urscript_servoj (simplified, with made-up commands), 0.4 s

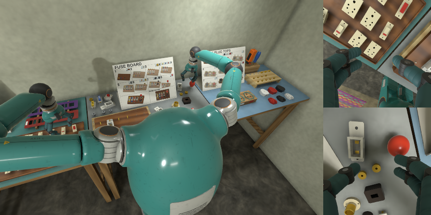R joints 83 67 -76 70 -86 80 -51, 563 -394 104, 7 -1 -100, -32 -95 -1, 54, tips 0 -36 146, 12 35 147, -12 35 147. L joints 77 116 -73 124 -74 78 -32, 298 443 173, 1 1 -100, 54 -84 0, 49, tips 0 34 146, 12 -33 147, -12 -33 147. Torso joints 484. Base. Camera -310 201 856, 63 -28 -72, -35 -93 6
right: servoj([1.4406, 1.1737, -1.3179, 1.2159, -1.5002, 1.4019, -0.8918])
right: rq_move(146)
right: set_thumb([0.000, -0.036, 0.146])
right: set_index([0.012, 0.035, 0.147])
right: set_middle([-0.012, 0.035, 0.147])
left: servoj([1.3425, 2.0311, -1.2724, 2.1692, -1.2958, 1.3549, -0.5544])
left: rq_move(155)
left: set_thumb([0.000, 0.034, 0.146])
left: set_index([0.012, -0.033, 0.147])
left: set_middle([-0.012, -0.033, 0.147])
set_torso([0.484])
set_base([0.000, 0.000, 0.0000])

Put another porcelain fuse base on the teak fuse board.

right: servoj([1.4566, 1.0143, -1.3368, 1.0772, -1.5508, 1.3763, -0.7567])
right: rq_move(145)
right: set_index([0.012, 0.035, 0.146])
set_base([0.000, 0.000, -0.0001])
